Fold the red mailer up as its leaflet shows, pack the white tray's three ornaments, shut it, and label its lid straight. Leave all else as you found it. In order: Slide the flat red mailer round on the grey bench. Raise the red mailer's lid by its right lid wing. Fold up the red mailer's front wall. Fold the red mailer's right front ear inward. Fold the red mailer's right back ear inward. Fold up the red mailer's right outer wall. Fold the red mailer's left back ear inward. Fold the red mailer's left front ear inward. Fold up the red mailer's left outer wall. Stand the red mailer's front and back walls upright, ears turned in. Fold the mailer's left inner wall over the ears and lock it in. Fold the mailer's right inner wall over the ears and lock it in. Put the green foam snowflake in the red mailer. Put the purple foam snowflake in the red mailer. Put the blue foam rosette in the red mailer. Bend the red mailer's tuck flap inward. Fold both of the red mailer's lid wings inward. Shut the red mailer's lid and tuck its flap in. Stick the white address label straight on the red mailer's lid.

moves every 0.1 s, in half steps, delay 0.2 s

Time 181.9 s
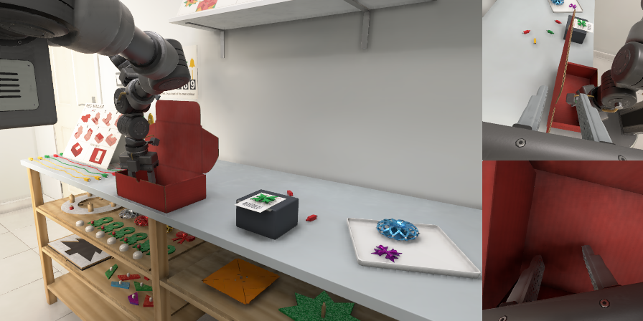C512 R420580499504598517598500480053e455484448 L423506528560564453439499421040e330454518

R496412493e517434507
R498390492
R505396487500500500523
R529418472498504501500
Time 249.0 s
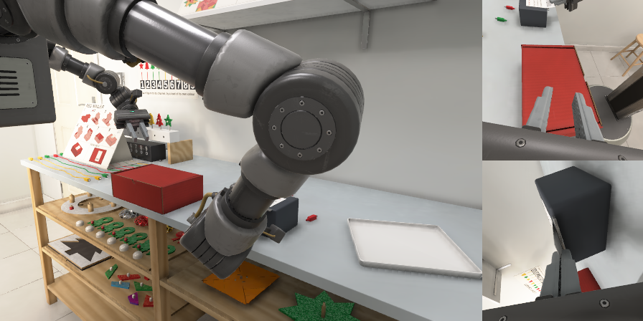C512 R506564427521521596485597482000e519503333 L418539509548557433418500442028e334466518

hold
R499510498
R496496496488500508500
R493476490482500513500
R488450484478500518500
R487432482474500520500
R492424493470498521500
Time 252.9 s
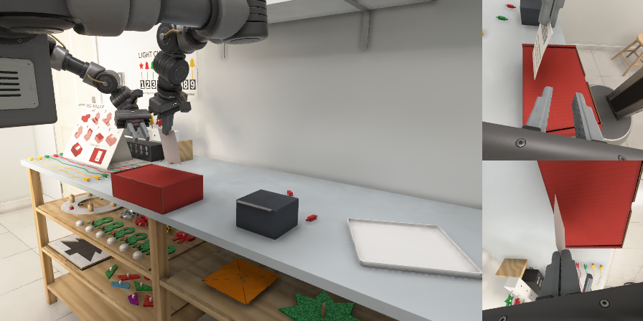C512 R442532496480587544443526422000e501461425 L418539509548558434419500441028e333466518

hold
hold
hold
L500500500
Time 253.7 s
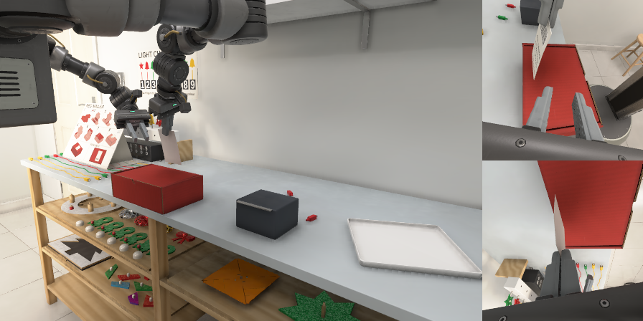C512 R442533496480587544443526422000e501462425 L418540509548557434419500441028e333466518

R487528482504498498500
R480522472507500496500
R477520467508502494500e499508503
R477524467510500493500
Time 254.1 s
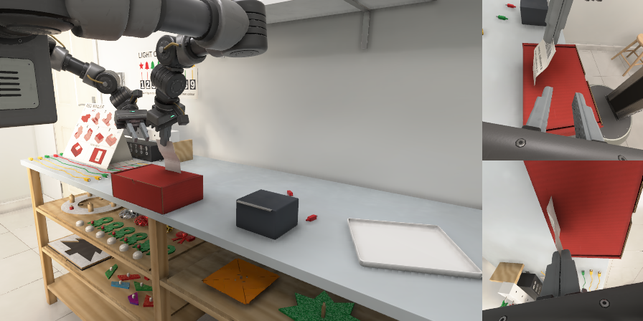C512 R440541494480587545444528422000e501468425 L418540509548557434419500441028e333466518

R480530472510500493500 L510510493
R481538476510500493500 L536538473
R486538480510500493500 L561560457
R488542481510500493500 L570570448
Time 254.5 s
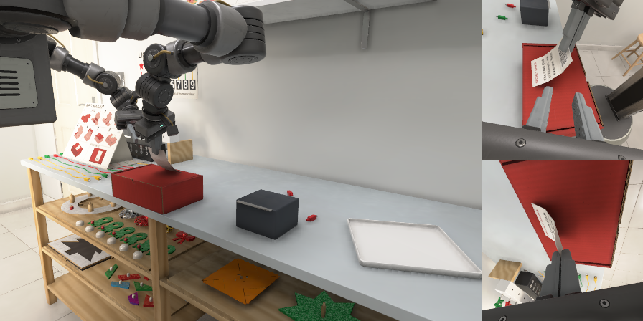C512 R435546487485584551445536425000e500471426 L419541508548558434419500441028e334467518

R490542485513500491500 L571568449
R488544486518500487500 L572566447
R492534488516500488500 L560554455
R496518493510500493500 L534536474
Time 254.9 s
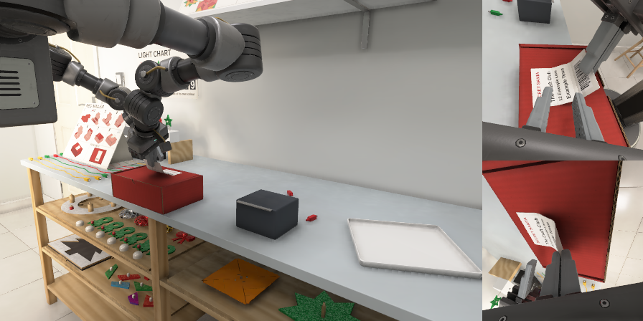C512 R432555484490580559448546428000e498479426 L434555498547557433419499442028e346478515

L510518493
L498512501
L496510502
hold
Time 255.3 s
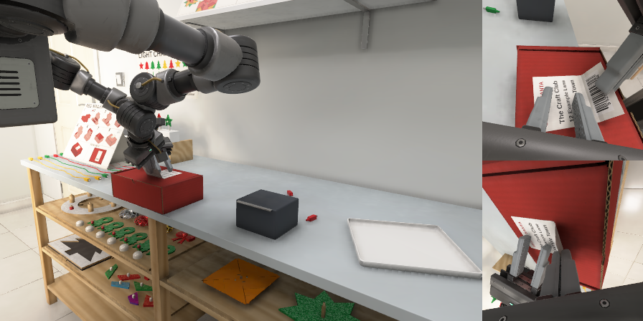C512 R432559483494577564450553431000e497485426 L440562493548557433419500442028e354484512

L498510501
hold
R498500501 L497510499
hold
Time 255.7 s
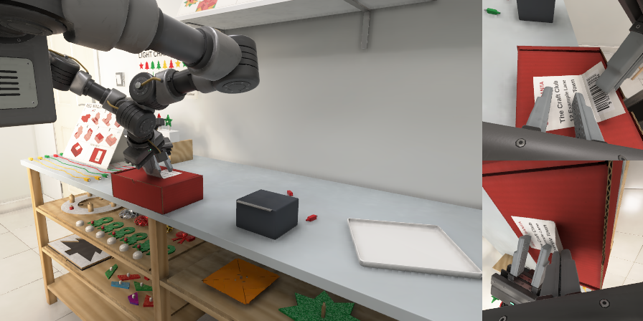C512 R432559483494577564450553432000e497485426 L440562493548557433419501442028e354485512

R498500501500500500516
hold
hold
hold
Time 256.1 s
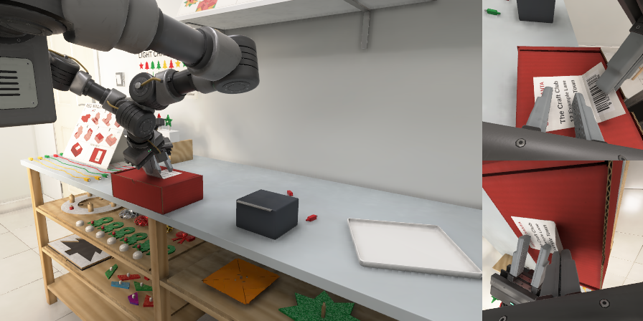C512 R432559483494577564450553432007e497486426 L440562493549557433419501442028e354485512

hold
hold
R498498496496498504500
R493492486486500512500
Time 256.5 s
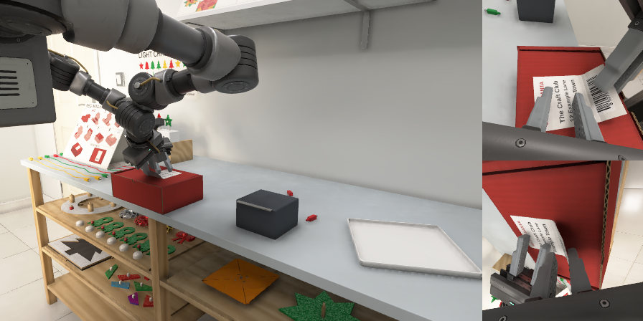C512 R431559483494577564450553432016e496486427 L440562493549557433419501442028e354485512

R497482472477500516500
R521470461477500516500e534452479
R549462454481500512500
R571458449487502506500
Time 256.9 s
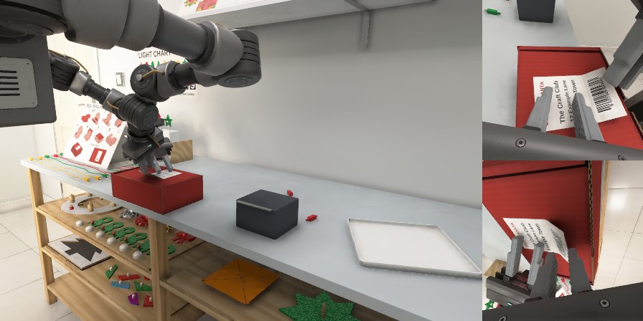C512 R431556478487583555446541426016e498483426 L440562493549557433419501442028e354485512

R584460454491502500540 L496500496
R594468460489504492540 L490476489
R599476467488508486540 L483458479
R604482471489510477537e523448471 L472466465
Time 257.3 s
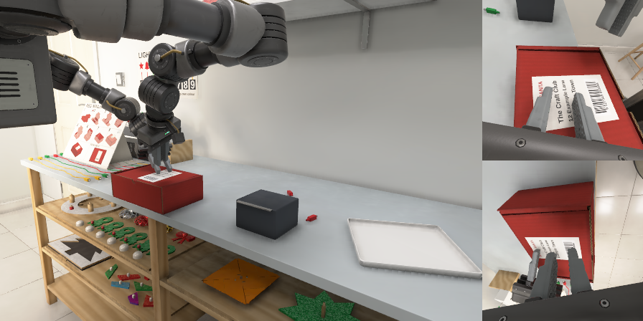C512 R446548468486587548444533424017e510473415 L439562492548557434419500441028e353485512

R607486474489512472500e513446480 L468494458
R608486476488512470500 L480522474
R611488477488512470500e507454483 L494534492
R614488477488512470500e501446488 L502530499
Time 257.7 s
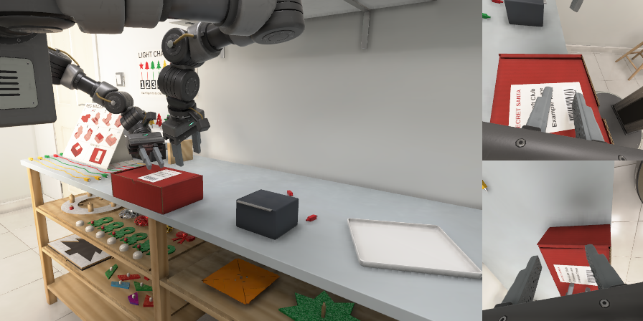C512 R464544463500591542444535425060e516463407 L435557486548558434419500441028e346480515

R598488481489510474500e498454492 L502516499
R553492490495506485500e498474496 L500510500
Re498492501 L497510499
L498510501500500500500
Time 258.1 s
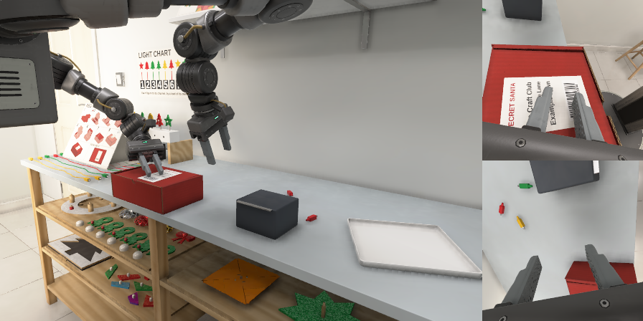C512 R488542458523592533446540426060e517453404 L434562485548557433419500442028e347484514

R501500502
hold
hold
hold
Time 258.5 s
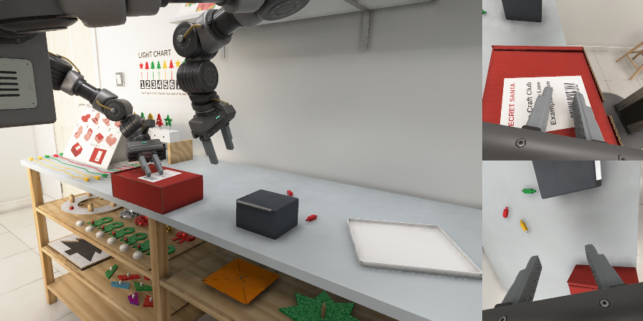C512 R488541457524591533446541426060e516452404 L435562485549556433419501442028e347485514

L487468506500500504532
L475428517
L457412535
L433428544500500500500
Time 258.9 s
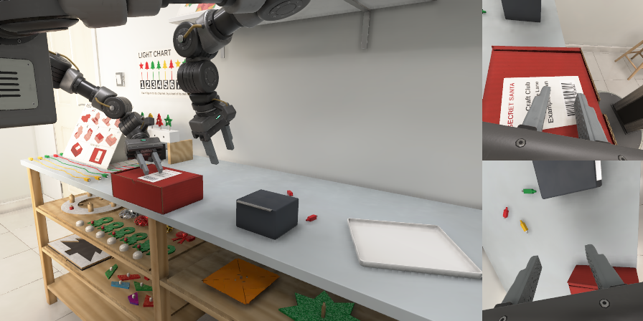C512 R488541458524591533446540426060e516452404 L433558486548557433419500442040e346483515

L422434554
L423438556
L425440555
L425440555
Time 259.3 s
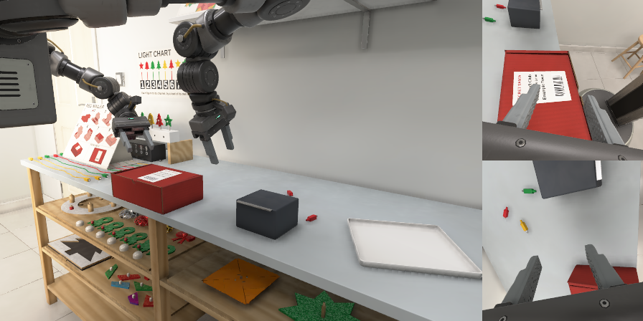C512 R488541458524591533446541426060e516452404 L420543496548557434419500441060e332471518

L424438553
L429442551
L455464531
L484486512
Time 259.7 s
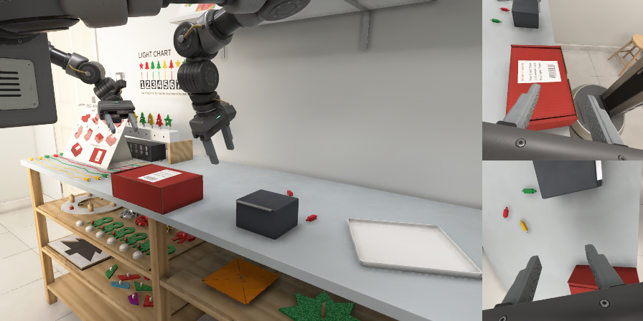C512 R488541458524591533446540426060e516452404 L404530507548557434419500441060e319460518

hold
L503500501
hold
hold
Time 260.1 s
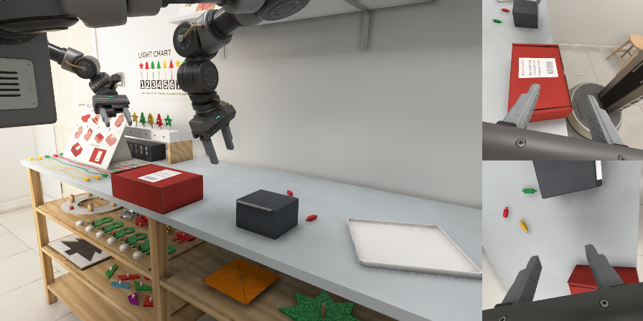C512 R488541458524591533446540426060e516452404 L400527510548557434419500441060e315457518

hold
hold
hold
hold
hold
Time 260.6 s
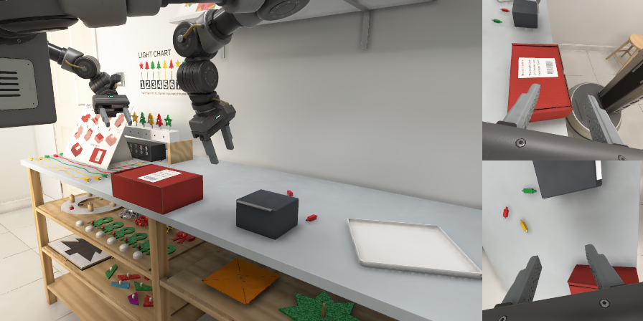C512 R488541458524591533446540426060e516452404 L400527510548557433419500442060e315457518

L499498498
hold
hold
hold
hold
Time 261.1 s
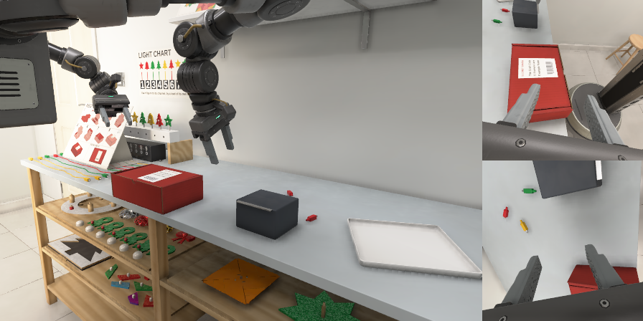C512 R488541458524591533446540426060e516452404 L400527510548557433419500442060e315456518

hold
hold
hold
hold
